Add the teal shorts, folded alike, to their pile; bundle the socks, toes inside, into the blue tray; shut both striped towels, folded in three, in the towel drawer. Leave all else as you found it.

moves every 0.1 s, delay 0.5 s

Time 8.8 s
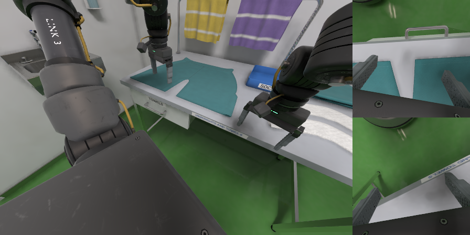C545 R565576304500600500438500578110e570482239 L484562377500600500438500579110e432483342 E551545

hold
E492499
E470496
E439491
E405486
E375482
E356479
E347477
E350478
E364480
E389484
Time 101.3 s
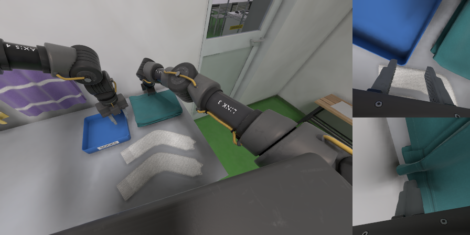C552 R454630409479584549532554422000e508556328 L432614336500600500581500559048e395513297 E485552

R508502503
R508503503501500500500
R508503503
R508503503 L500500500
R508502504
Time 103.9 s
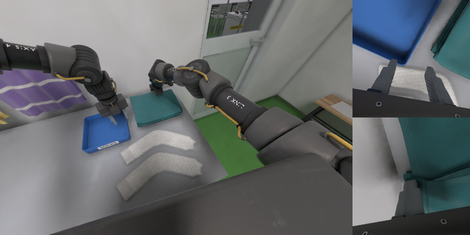C552 R465635414479584551532555423000e519556335 L432614336500600500581500559048e395513297 E485552

R504482497499499499500
R508472493498497497500e515468509
R511470486496494495518e518462508 Le502498500
R517471477495490493500
R520474470493488491509
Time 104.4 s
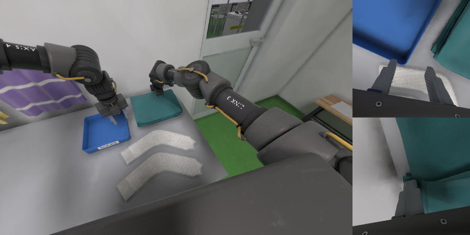C552 R466634414479584551531555422000e520556335 L432614336500600500581500559048e395513297 E485552

R524481463492487490500
R525483460491487490508
R526487458492486490500
R525491458492486490503
R523495461492485491500e517478499
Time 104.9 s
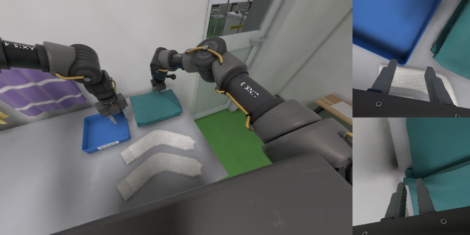C552 R472621406481588543545547424027e530539339 L432614336500600500581500559048e395512297 E485552

R521497463492484492500
R520498465492484493500
R520498465493484494505
R519498466493484495500
R519499465493483494503
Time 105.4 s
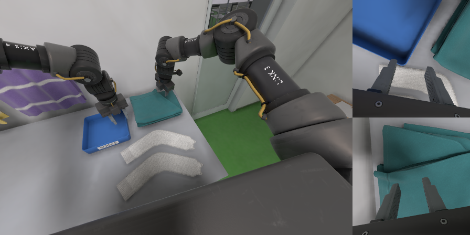C552 R483615386488595528568529432038e542525340 L432614336500600500581500559048e395512297 E485552

R519499466493483494500
R518499467493484494503e508488497
R518499467492484494500
R517499468493485494500
R514499474494487495500
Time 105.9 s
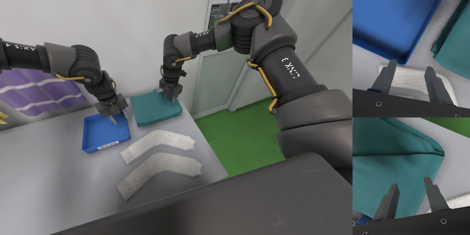C552 R492615369492599514586514451046e550519339 L432614336500600500581500559048e395512297 E485552

R509499481496491497500
R505500490498495498500
R502500496499498499500
hold
hold
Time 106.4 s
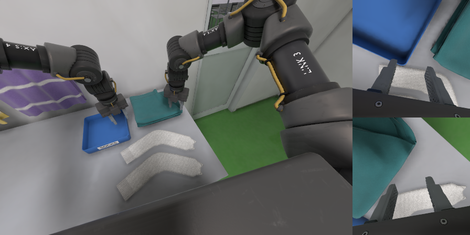C552 R501614354499600502597502474049e554514338 L432614336500600500581500559048e395512297 E485552

hold
B496500500
B484500500
R500500499 B469500501
B455500501
